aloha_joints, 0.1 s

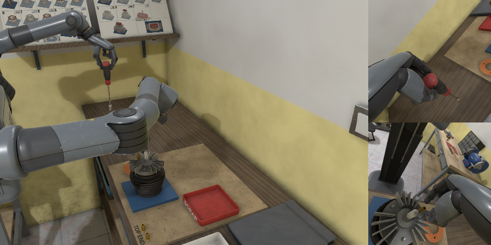R joints 87 30 -75 78 129 -87 -90, 491 55 184, 0 1 -100, -90 44 1, 6, tips 17 30 123, 25 63 125, 6 43 75, -13 40 66. L joints 112 118 -95 111 113 -67 -6, 499 447 398, 0 0 -100, -94 34 0, 20, tips 16 -28 123, 25 -68 125, 6 -61 123, -14 -43 57. Torso joints 722. Base. Camera 223 -862 738, 40 81 -43, 89 -45 -2
[1.960, 2.065, -1.655, 1.931, 1.968, -1.171, -0.097, 0.21, 0.016, -0.028, 0.123, 0.025, -0.068, 0.125, 0.006, -0.061, 0.123, -0.014, -0.043, 0.057, 1.519, 0.519, -1.308, 1.364, 2.249, -1.520, -1.577, 0.07, 0.017, 0.030, 0.123, 0.025, 0.063, 0.125, 0.006, 0.043, 0.075, -0.013, 0.040, 0.066, 0.722, 0.000, 0.000, 0.000]

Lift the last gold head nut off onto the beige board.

[1.961, 2.067, -1.654, 1.935, 1.967, -1.171, -0.095, 0.05, 0.019, -0.042, 0.120, 0.024, -0.055, 0.121, 0.006, -0.059, 0.122, -0.014, -0.043, 0.057, 1.513, 0.510, -1.329, 1.355, 2.245, -1.507, -1.598, 0.04, 0.017, 0.033, 0.123, 0.025, 0.060, 0.125, 0.006, 0.043, 0.074, -0.013, 0.040, 0.066, 0.722, 0.000, 0.000, 0.000]
